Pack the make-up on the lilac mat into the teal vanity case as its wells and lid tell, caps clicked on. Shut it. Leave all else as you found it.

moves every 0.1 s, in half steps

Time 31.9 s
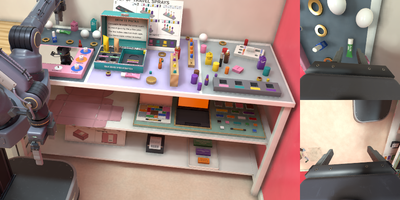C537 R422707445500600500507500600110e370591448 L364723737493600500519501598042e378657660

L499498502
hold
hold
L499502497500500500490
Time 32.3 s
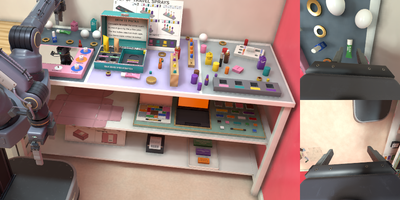C537 R423707445500600500507500600110e370591448 L364723738493600501519501598042e377657660

L499514497
L498528499503500499500
L498544499
L497550498500498500500
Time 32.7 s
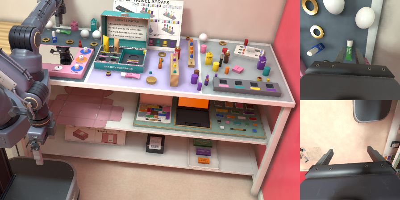C537 R423707445500600500507500600110e370591448 L364729738493600502519500598032e379659660

L497550498
L497538498
L498528499
L498524499
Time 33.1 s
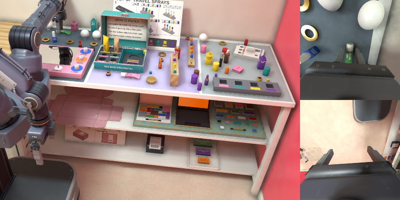C537 R423707445500600500507500600110e370591448 L364738738493600501519500598032e378665661

L498514499
hold
hold
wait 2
L499496497
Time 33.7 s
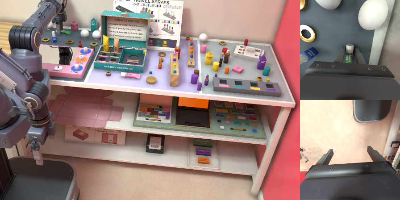C537 R423707445500600500507500600110e370591448 L364740738493600501519500598032e377666661

L498496496
hold
hold
hold
L500498500500500500497
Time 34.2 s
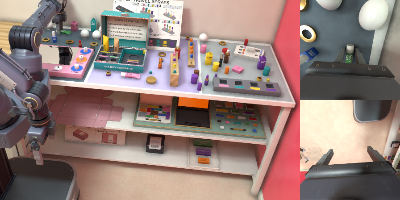C537 R423707445500600500507500600110e370591448 L364740737493600501519500598032e378666661

hold
hold
hold
hold
